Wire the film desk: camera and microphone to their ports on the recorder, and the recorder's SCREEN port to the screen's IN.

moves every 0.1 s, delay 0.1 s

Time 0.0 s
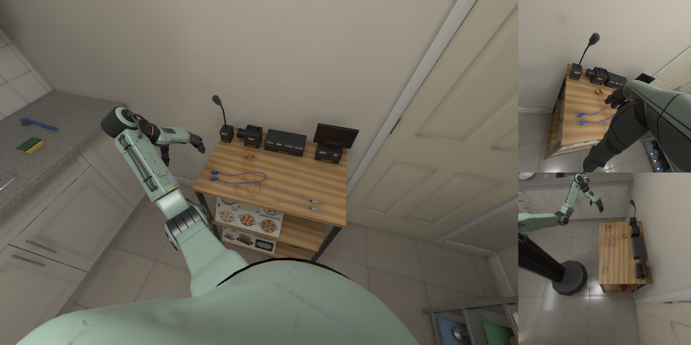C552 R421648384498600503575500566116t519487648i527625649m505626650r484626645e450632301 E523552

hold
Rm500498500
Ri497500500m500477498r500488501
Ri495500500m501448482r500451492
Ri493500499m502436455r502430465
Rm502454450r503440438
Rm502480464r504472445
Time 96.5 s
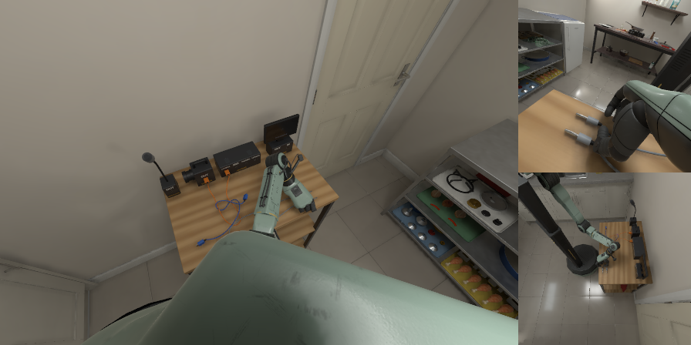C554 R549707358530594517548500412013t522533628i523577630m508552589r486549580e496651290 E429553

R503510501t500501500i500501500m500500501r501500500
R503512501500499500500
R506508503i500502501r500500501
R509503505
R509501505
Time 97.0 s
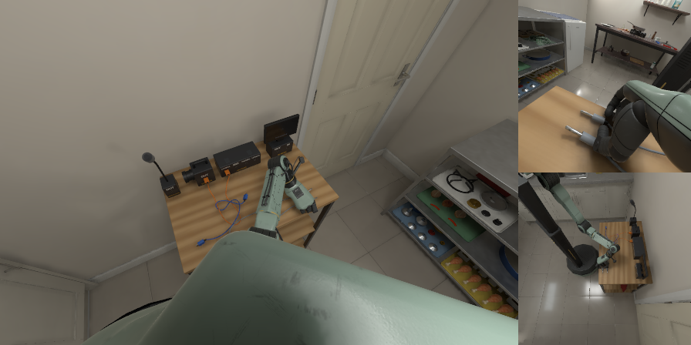C554 R552712360530594517548500412012t523534628i524578630m508552590r487549580e497650291 E429553

R508501504t500501500i500499500
Rm500500499
R501501500t500506498i500495498m500500498r500500498
Rt501512495i502489495m500499496r500500496
Rt502517493i503484492m500500496
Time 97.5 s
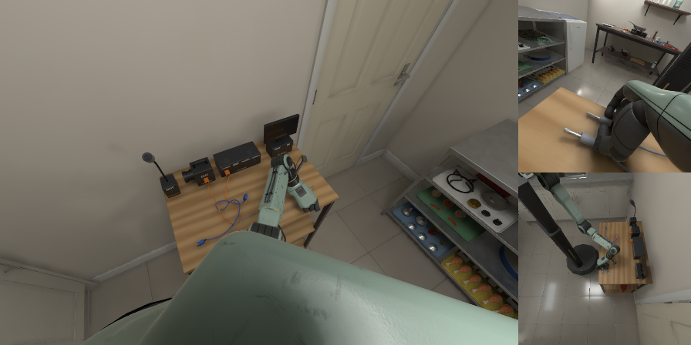C554 R555713361530594517548501412007t523537627i524575629m508552589r486549578e499648294 E429553

R500501500t501514495i502488495m500500496r500500496
Rt501510496m500500496r500500497
Rt501512495i502489496m500500496r500500497
R500501499t501513494i502487494m500500496r500501497
Rt501514494i503486494m500500496r500501497
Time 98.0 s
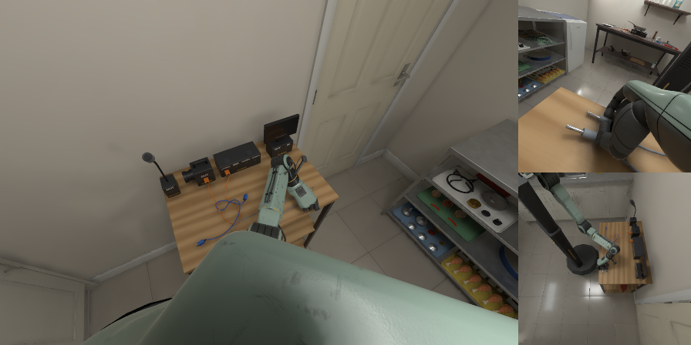C554 R555713361530594517548500412000t523544626i525570629m508552582r487549573e499648294 E429553

R500501500m500500496r500501497
R499496500t501515493i503486493r500501497
R498490499i501485492m500501498
R493482499501498499500
R486475500501495499500t502516492i500484491m500502499r500501499
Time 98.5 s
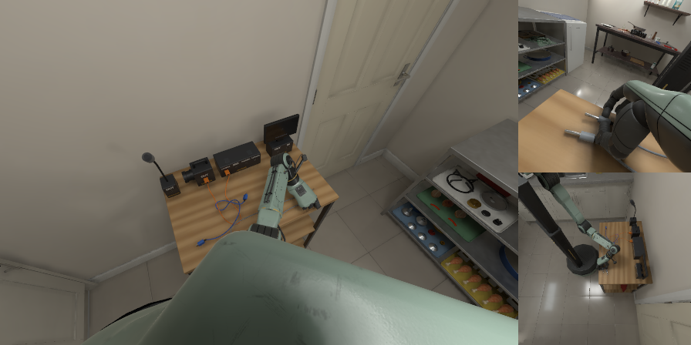C554 R554709361530594517549501413000t523544628i528570630m508552577r486551568e498648293 E429553

R480472499502491500500
R477473498504488500500
R474473496504487499500
R469472496504484499500
R464472496505482500500
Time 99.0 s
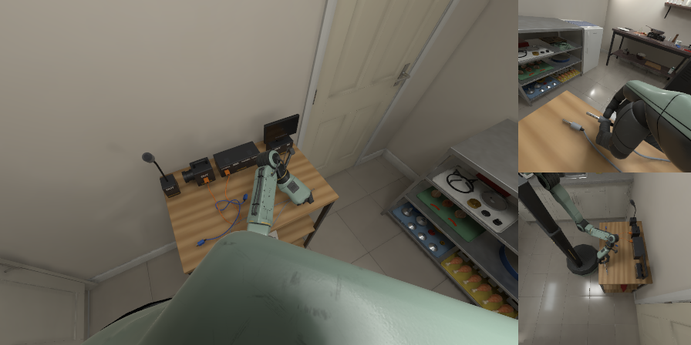C554 R541694360526592529566505425000t523544628i524570630m508554576r486551568e492656282 E429553

R458472495505481500500
R452472494505479499500
R448474493505479499500
R445478493504479500500
R443482494503479500500
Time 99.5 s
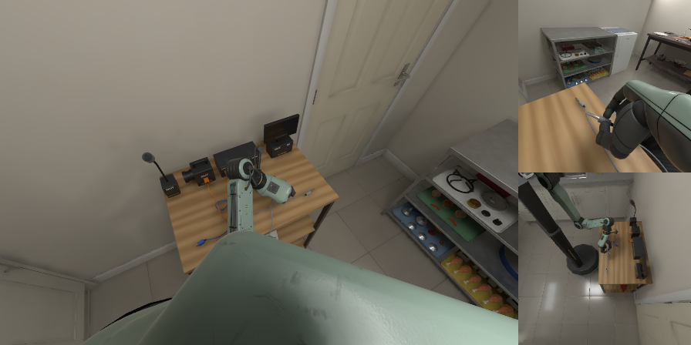C554 R515679358513589545589510455000t523544628i524570631m508554576r486551568e483664266 E429553

R443486494503480500500
R442491495502481500500
R441495495500483500500
R440498495499484499500
R440502495499484499500
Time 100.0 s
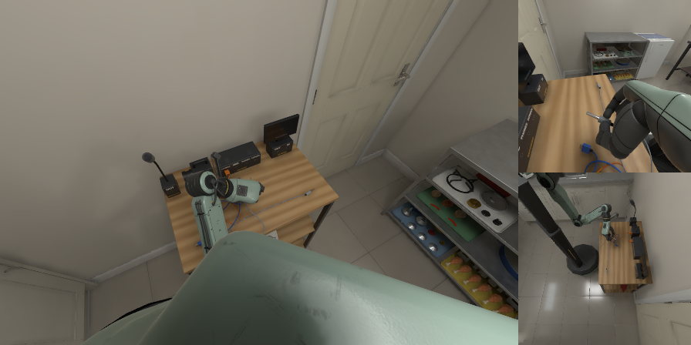C554 R483673355497587549599509489000t523544628i524570631m508554576r486551568e477666257 E429553

R440505496498485499500
R441508497497486499500
R440512497496487498500
R440516498496488498500
R441518499495488498500
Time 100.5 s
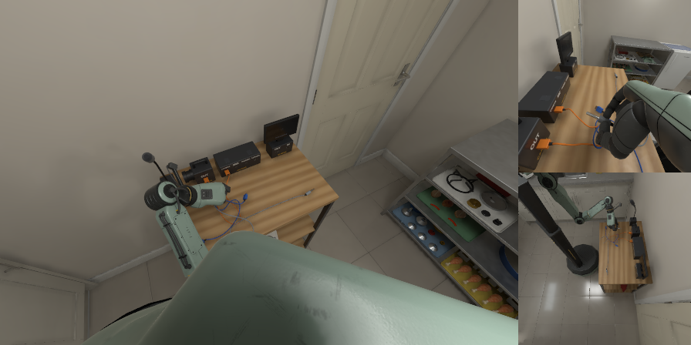C554 R450677352490590543599505514000t523544628i524570631m508554576r486551568e469666256 E429553

R442520499495489498500
R443522500495490497500
R445525501495490497500
R449526502496491498500
R456525503496492498500
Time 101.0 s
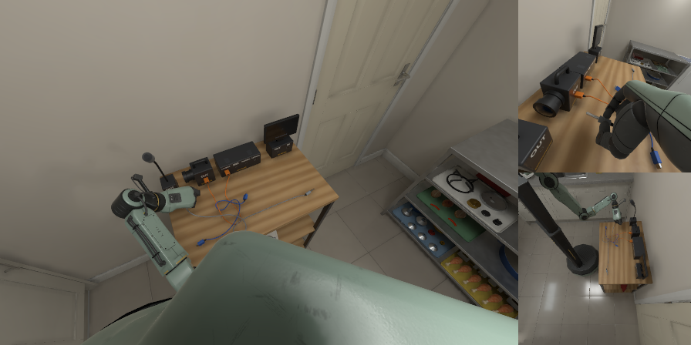C554 R419690352489594532595500532000t523544628i524570631m508554576r486551568e457662260 E429553

R465522505
R474519506499498501500
R483514506t501516491m500500499
R491510505
R496505504
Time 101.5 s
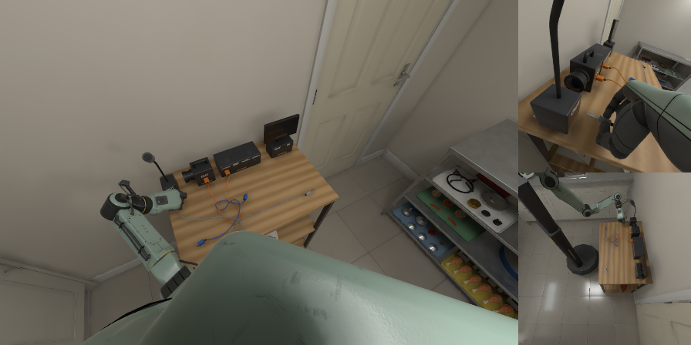C554 R404700355489595529593500537000t522544628i524570631m508554576r486551568e448657265 E429553

R499502502
hold
hold
R499501502499498499500
R498503505498496499500
R497503506498497499500
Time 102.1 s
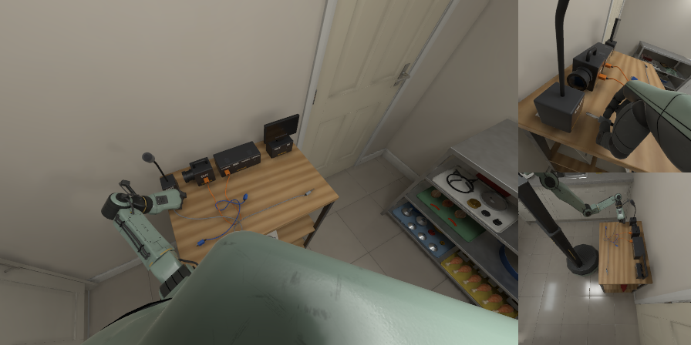C554 R403702356488595528592500539000t522544628i524570631m508554575r486551568e447656266 E429553

R497502506498498499500
R497500506
R498500505
R498499505
R497499506
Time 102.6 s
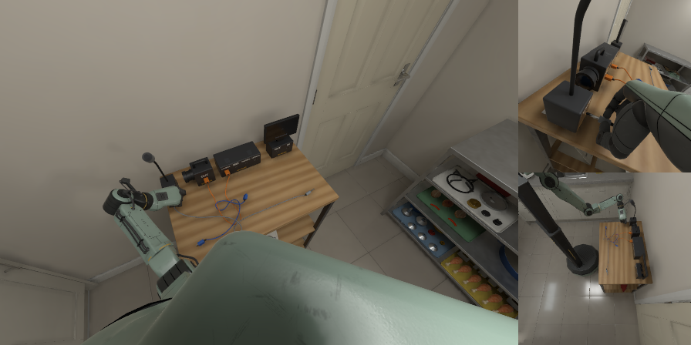C554 R402703359489596525591500542000t522544628i524570631m508554575r486551568e445654269 E429553

R497500506
R497501506
R498500504
hold
hold
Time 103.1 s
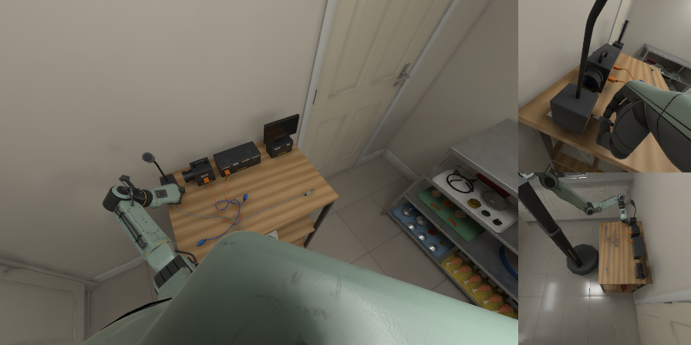C554 R400703362489596525591500542000t522544628i524570631m508554575r486551568e443653271 E429553

hold
R498500504500501500500
R496500507500503500500
R495500509500504500500
R495501509500505500500
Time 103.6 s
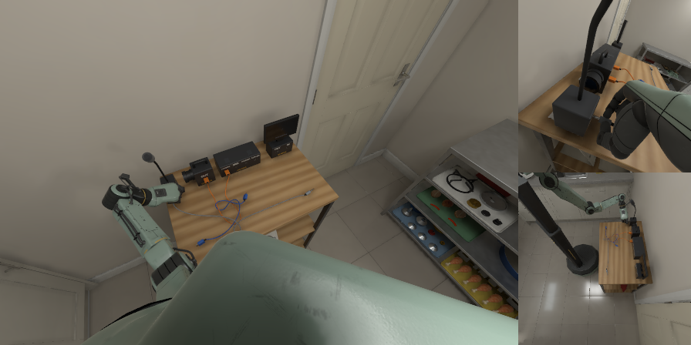C554 R399703364489596526592500539000t521544628i524570631m508554575r486551568e441651273 E429553

R496500509500505500500
R496500510500504500500
R495500511
R495500512500501501500
R495500511500501500500
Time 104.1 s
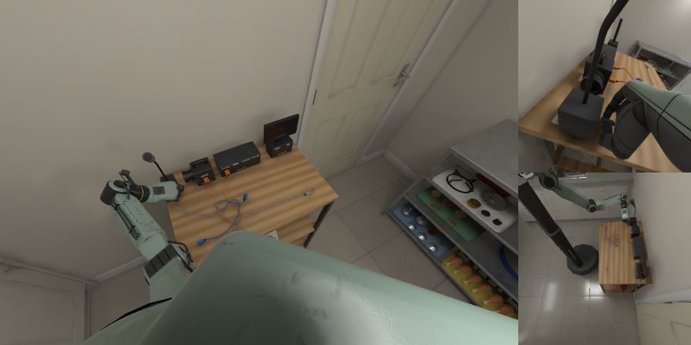C554 R398703367491596527594499533000t518545627i524570631m508554575r486551568e437647278 E429553

R496500509500501500500
R497500507
R497500507
hold
hold
R500500501500495500500
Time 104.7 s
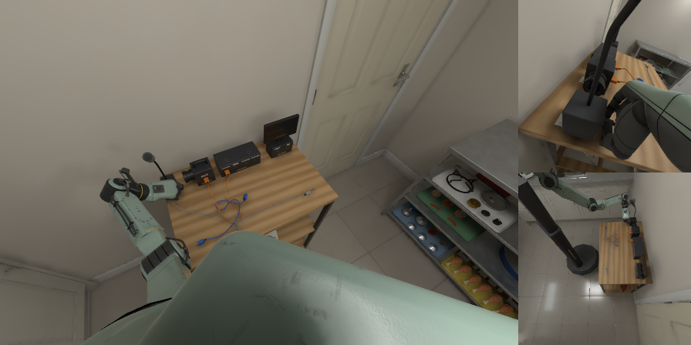C554 R397703368492596527595500532000t517545627i524570631m508554575r486551568e436645280 E429553

R503500496500491500500
R503501496500494500500
hold
R502500497
hold
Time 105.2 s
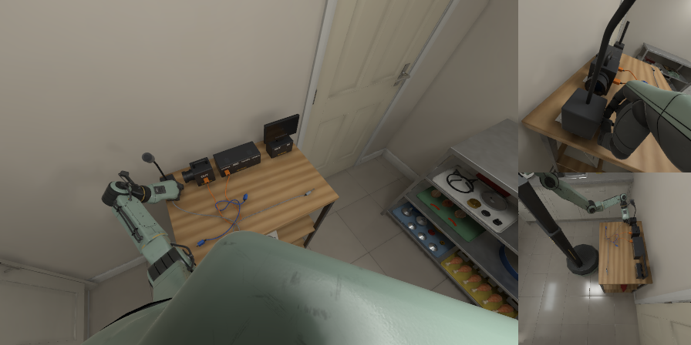C554 R398703366489596526592500540000t520544628i525569631m508554575r486551568e440649275 E429553

hold
R500499499
hold
hold
R501500499
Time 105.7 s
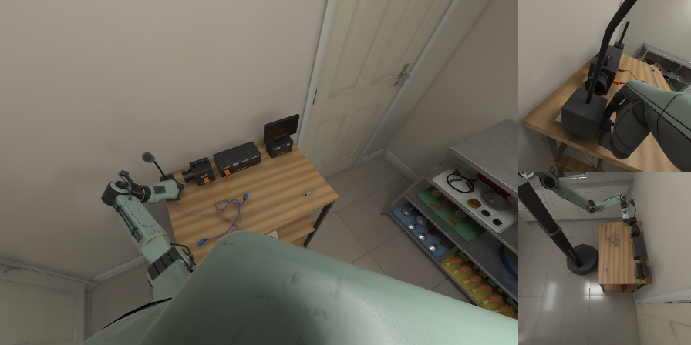C554 R398703366489596526592500540000t520544628i525569631m508554575r486551568e439649275 E429553

R500500500
hold
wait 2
Rt503515492i503485491
R501500499t501507496i501492496
R501500498t500499500i499500500
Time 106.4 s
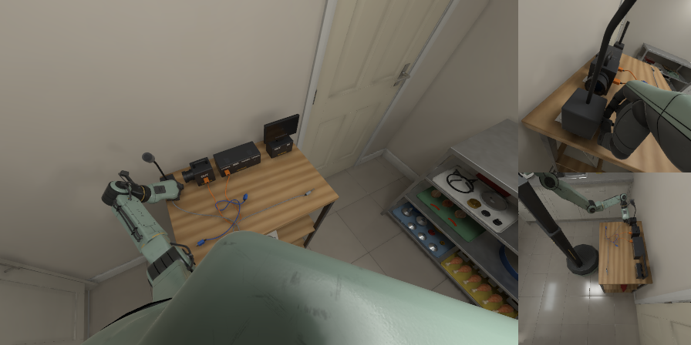C554 R398703366489596526592500540000t520544628i525569631m508554575r486551568e439649276 E429553

R501500497i499501500
Rt500499500
Ri500501500
Rt500498500i500501500
Ri500502500
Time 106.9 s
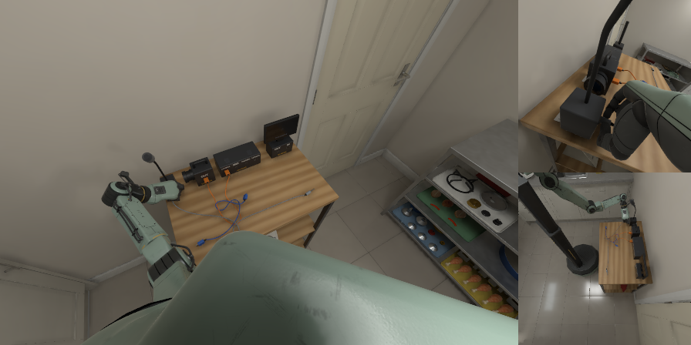C554 R398703366489596526592500540001t520543628i524571631m508554575r486551568e440649275 E429553

Rt500499500i500500499
Rt500497500i500503499
R501499500m500499506r500498505
Rt501497500i499503500m500498509r500497508
R500499500t501499501i499500501m500499510r500497508
R500498499t501496501i499503501m499500507r500499506
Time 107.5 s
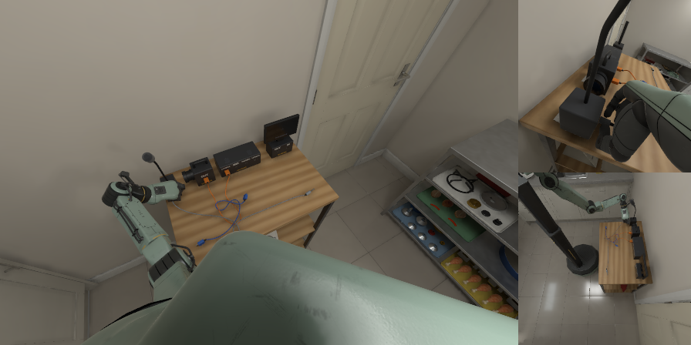C554 R399702366489596526592500540007t521538628i524575630m508552582r486549574e440649275 E429553

R500497498t501496501i500503500m499500505r500500504
R501494497m500500503
R502491495m500500502r500500502
R504487492501499500500
R506484487502498500500
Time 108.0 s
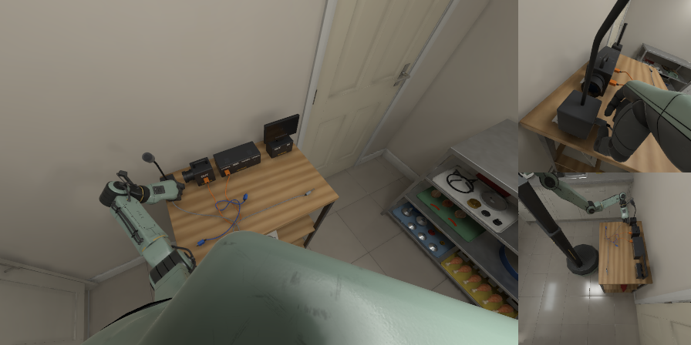C554 R399699364489596526592500540012t522535629i524578630m508552589r486548579e441650274 E429553

R512481482503498501500
R522481477503498501500
R533482476503500501500
R545485478503503501500
R554489482502506501500
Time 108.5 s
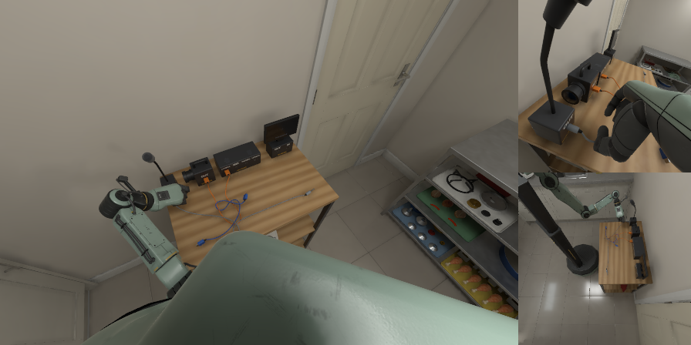C554 R411689353486594532591499542012t522534629i524578630m508552589r486548580e451659263 E429553

R559493489501509501500
R560497497501512501500
R560499504501516501500
R559501509501518501500
R558503514501519501500
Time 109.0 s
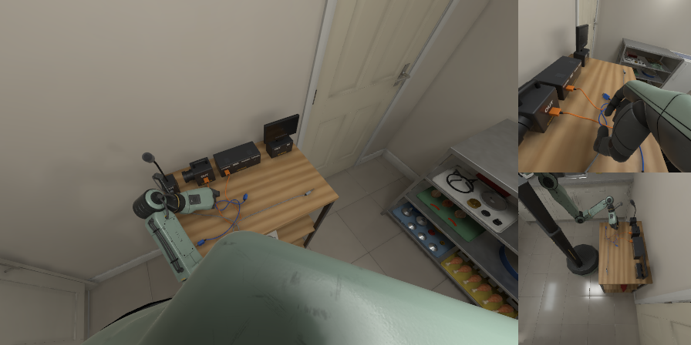C554 R444686350490593537598502521012t522534629i524578630m508552589r486548580e467666255 E429553

R557504518502521501500
R556505520502522501500
R555506522501522500500
R555506523501522500500
R556507522502522500500
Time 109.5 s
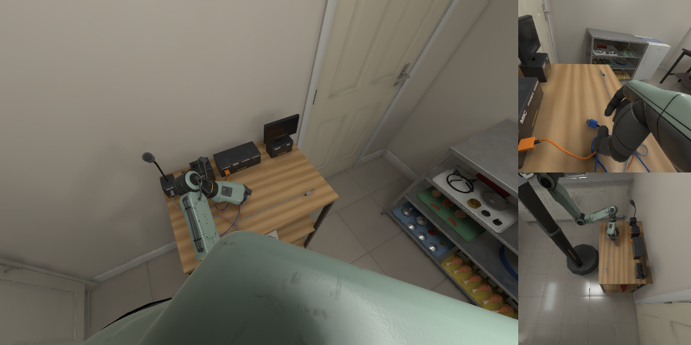C554 R475688361503592540598505482012t522534629i524578630m508552589r486548580e472664262 E429553

R557507521502521500500
R556506519501521500500
R556507517501521500500
R557508515501521500500
R559509512500521500500
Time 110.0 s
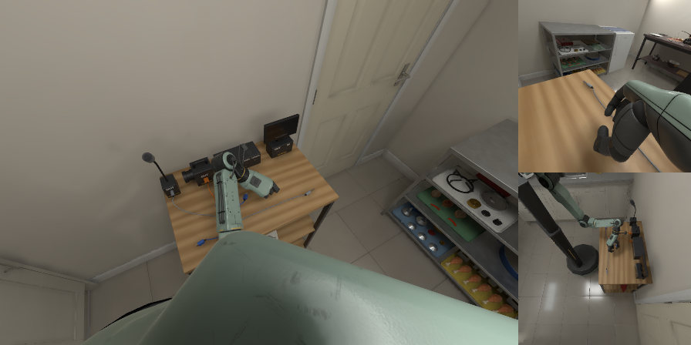C554 R507692371517591538584507445012t522534629i524578630m508552589r486548580e478659277 E429553

R558510507499521499500
R556513502498521500500
R550515497497519500500
R540517492496515500500
R528517490496511501500
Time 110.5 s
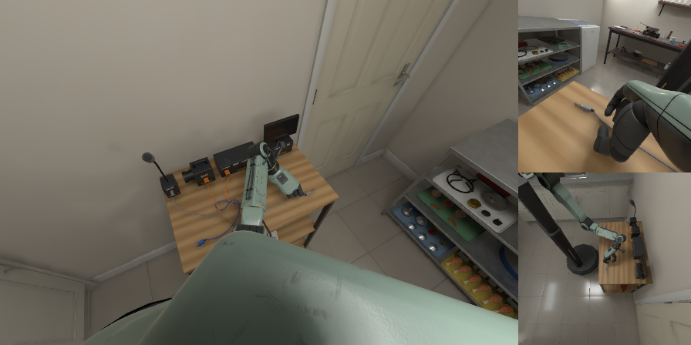C554 R537700372530592525557504418012t522534629i524578630m508552589r486548580e489649294 E429553

R517515490497508501500
R509511492498505501500
R504508494498503501500
R502504497
R501502498
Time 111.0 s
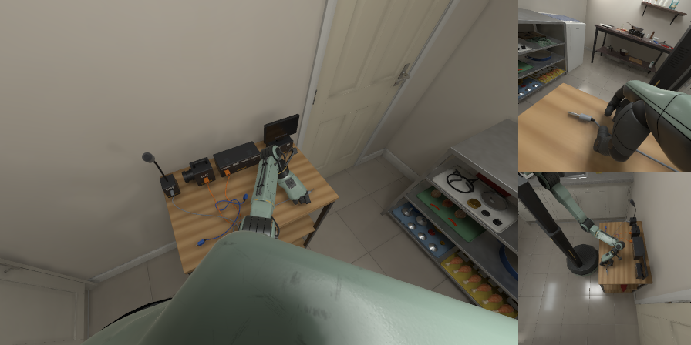C554 R544707367530594517547500412012t522534629i524578630m508552589r486548580e495645298 E429553

hold
hold
R500500500
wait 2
R504501502500498500500
R510502504500496500500
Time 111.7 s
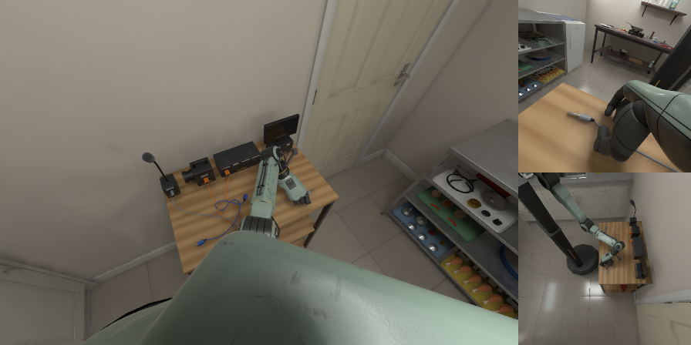C554 R545707367530594517548500412012t522534629i524578630m508552589r486548580e495645298 E429553

R516503507500493500500
R519504509500491500500
R516506508500492500500
R511507506
R506508503
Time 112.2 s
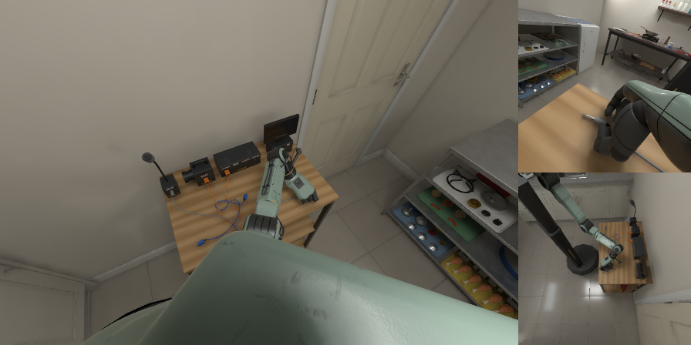C554 R553710371527594520559500419012t522534629i524578630m508552589r486548580e498644299 E429553

R503507502t500502500i500498500
R501505501t500501499i500499499
R500502501500499500500t500505498i500496498m500500498r500500498
R500502500t501509496i501491496m500500496r500500496
Rt502515494i503487494
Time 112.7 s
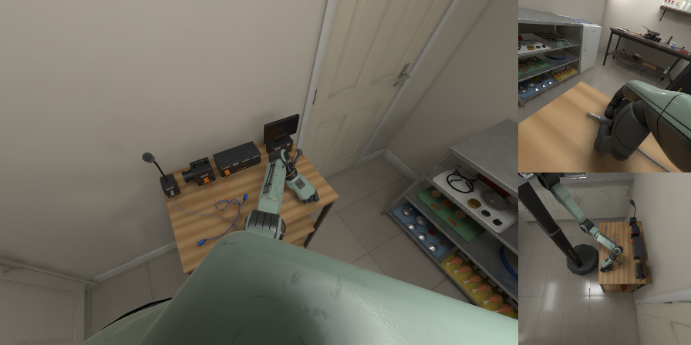C554 R554713372527594520559500419008t522537628i524576629m508552588r486548579e499642301 E429553

Rt502514494i503487494m500500496r500500496
Rt501510497i501492497m500500496r500500497
Rt500507498i500493498r500500497
Rt501509496i501490496m500500496r500501497
Rt501510495i502488495m500500496r500501497
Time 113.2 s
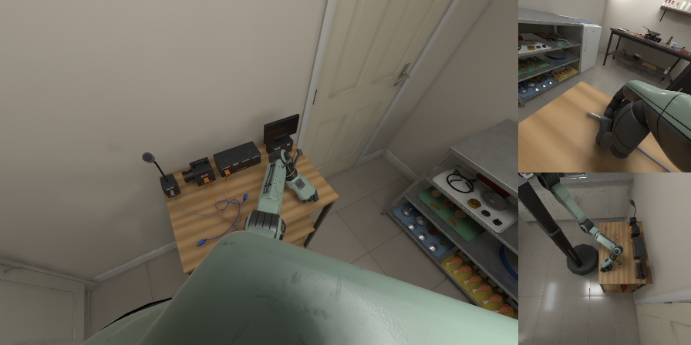C554 R554713372527594520559500419000t523544626i524571628m508552582r487548573e499642301 E429553

Rt502513494i503486494r500501497
Rm500501497r500501497
R500500500t502514493i503485493
R499496500m500501498r500501498
R498490500
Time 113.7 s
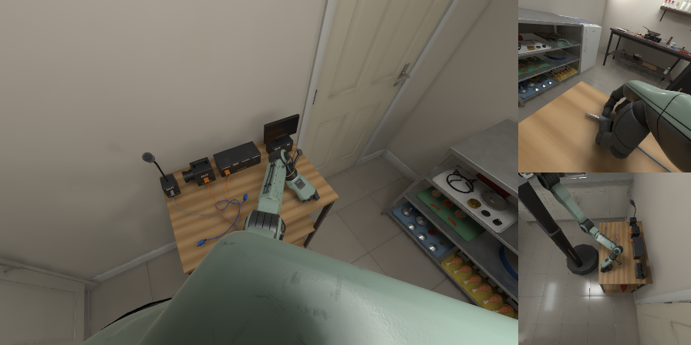C554 R554712372527594520559500419000t523544628i529570630m508553577r486550569e499642301 E429553

R492481500500497501500t501511494i497489494m500501498r500502499
R485475500501493502500t501507496i495494496r500502499
R477476501501487503500
R472479501500483504500t502509496i500492496
R465481502500480505500t502511495i502490495m500500501
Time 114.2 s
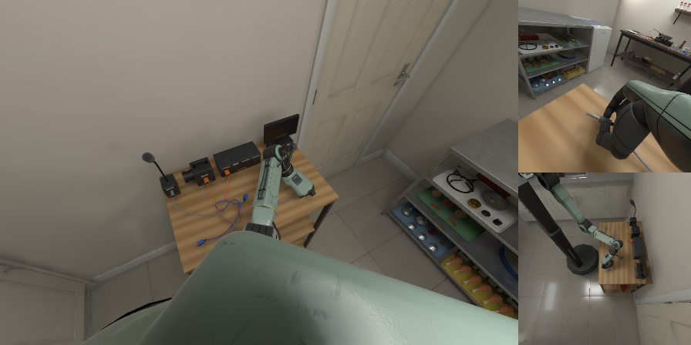C554 R546701373520595525570503429000t522544627i524570630m508554575r486552567e495648294 E429553

R456482504501476507500t502513494i502488494r500499500
R449484505501472508500t503515492i503486492
R445488506501470508500
R443492508501470509500t503516492i503484492
R443495510501470509500i502484491
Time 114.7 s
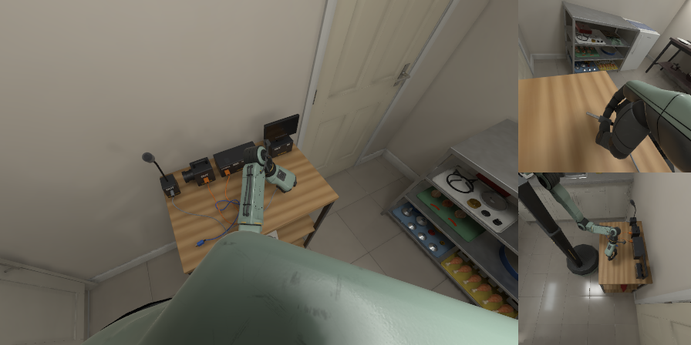C554 R518693375493595529595515471000t523544628i525570630m508554576r486552567e487657282 E429553

R443499513501470509500
R443503514501471509500
R446506516501473509500
R453509518501477507500t505517490
R462512518501483506500
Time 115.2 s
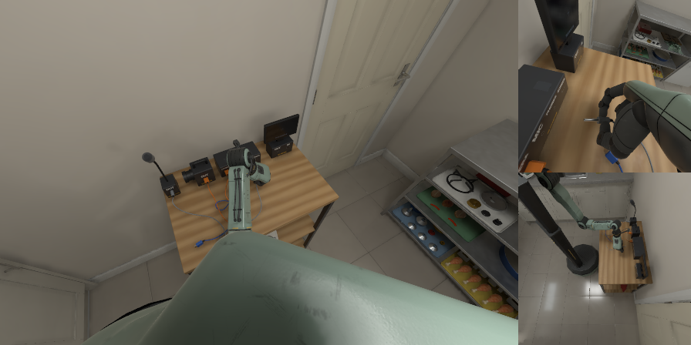C554 R487694383465592519593530523000t521544629i534567629m508554576r486552567e482659278 E429553

R471514517501490504500
R480513514501496502500
R489510510501499501500t506517490i493486491
R495507506
R498503504t507517490
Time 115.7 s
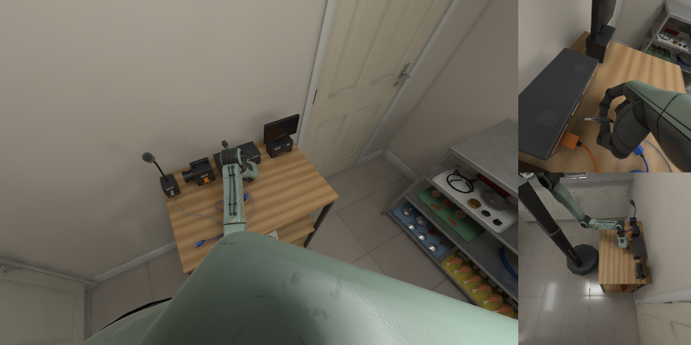C554 R474701390459590514587534535000t521544629i532568630m508554576r486552567e480656282 E429553

Rt506512493i495489494m500500499r500501500
Rt504508495i495494496
Rt503508496
Ri501494497
hold
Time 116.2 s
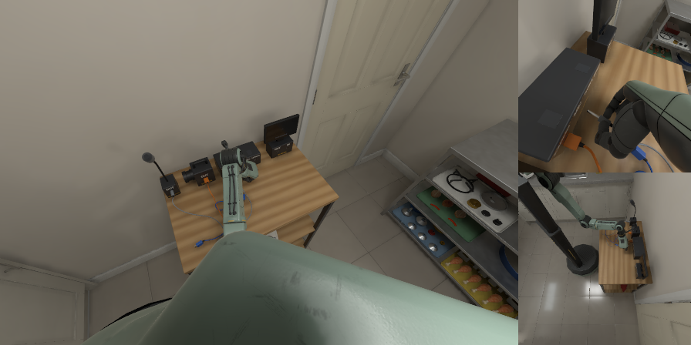C554 R474701390459590515587534535000t525544628i524570630m508554575r486552567e479656283 E429553

R500500500500499500500
R500501501501497500500i501493496m500500501r500499500
R500502502502494501500t501509496i501492496
R501502502503491502500t502510496i502491496
R501502503504490502500t502510495
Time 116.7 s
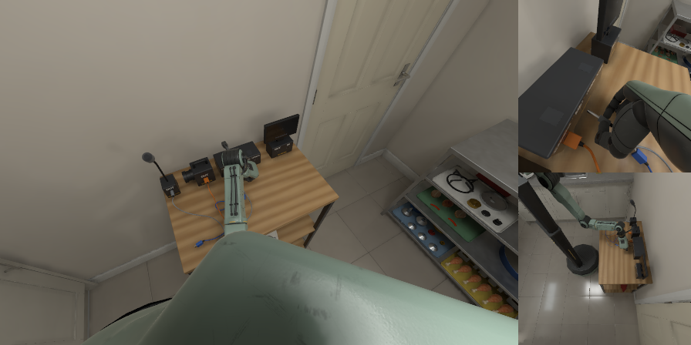C554 R474702391457589514584534542000t524544628i524570630m508554576r486552567e480657282 E429553

R499502504503492501500t502511495i502490495
R498502504502495501500t502511494
R497501505t502512494i502489494
R497500505500500500500
R497499505i502488494
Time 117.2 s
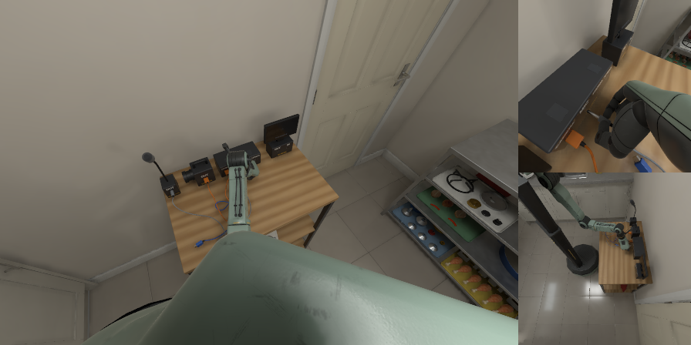C554 R473703393454588512579534552000t524544628i525570631m508554576r486552567e481657282 E429553

R498500505
Rt502513493i502487493
Rt502514493
hold
Rt502515492i502485491
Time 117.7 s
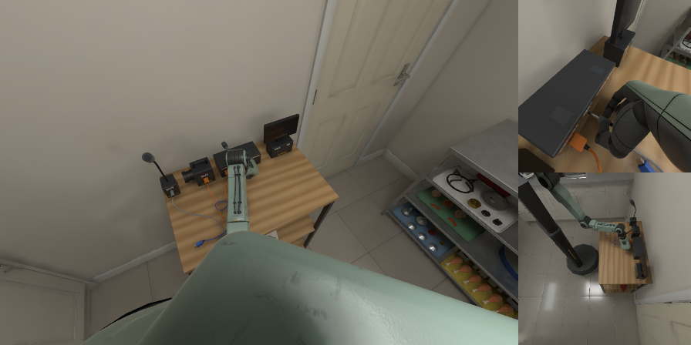C554 R472703395454588512579534551000t524545628i526570631m508554576r486552567e481656283 E429553

R499499501t502517491i502483490
R498500503
R496500506
R495499507500502500500i502483489
R495499508499503499500
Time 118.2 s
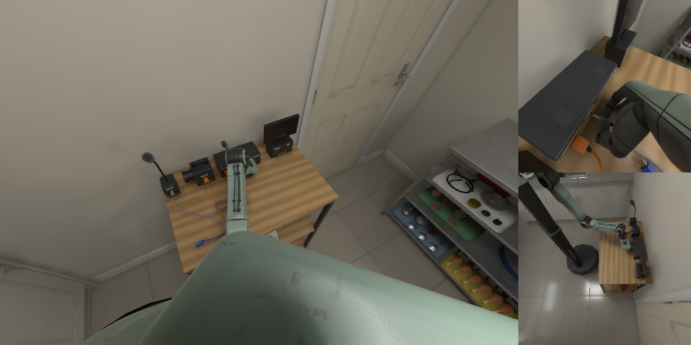C554 R471703397455588512579534551000t523545628i526570631m508554576r486552567e480655285 E429553

R494499510499504499500
R493499511499504499500
R492500513499504499500t503516491i503483490
R493500513499503499500
R494500511500502500500
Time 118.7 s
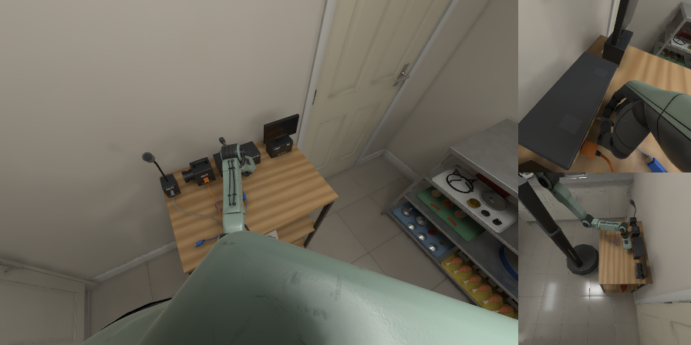C554 R470703400457589514584534543000t519545627i528570631m508554576r486552567e478652290 E429553

R494501511
R494501512
R493500513500499500500
hold
hold
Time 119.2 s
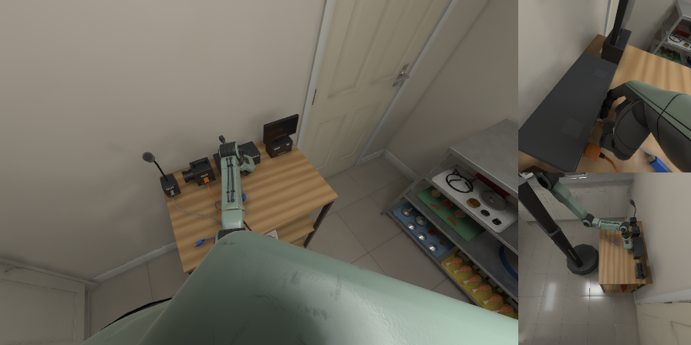C553 R469703402457589514585534540000t516544627i531568631m508554576r486552567e477651293 E429553

R493501512
hold
hold
R494500509
R496500506
R497501504
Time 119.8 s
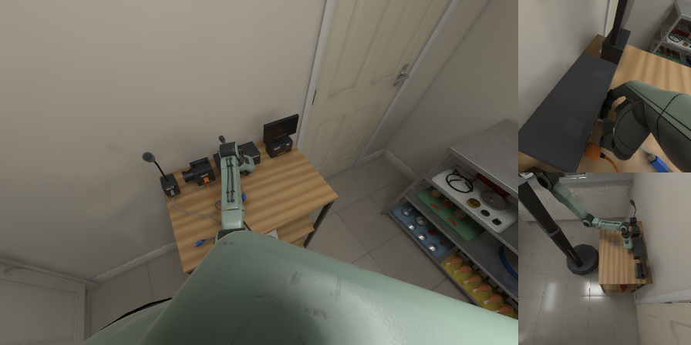C554 R469703402457589515585534539000t516544627i531568631m508554576r486552567e477651293 E429553

R498501502t506513495i496487492
R498501502t502504498i498495497
Rt499500500i501500500
Rt500499500
Rt500499500i501501500
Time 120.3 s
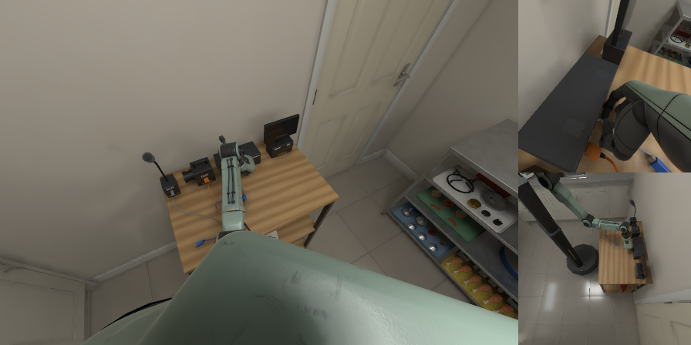C554 R470702401457589515585534541000t516543627i529569631m508554576r486552567e478651291 E429553

Rt500499500i501501500
Rt502498501i499503500m500499504r500499504
R499501500t503498501i499504500m500499505r500498505
Rm500499504
Rt501497500i499506500
